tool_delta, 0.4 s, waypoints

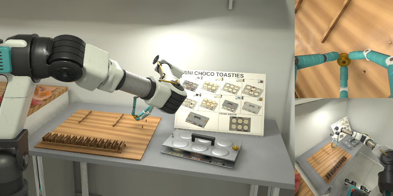R -46 596 1470, -58 81 10, 80 59 -10, 20, tips 0 -16 199, 14 8 199, -15 9 199. Base. Camera 1421, 0 32 95, 100 -1 0

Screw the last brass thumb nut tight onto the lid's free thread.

R502459543528504506486t500509497i487493495m514492495 B500500500
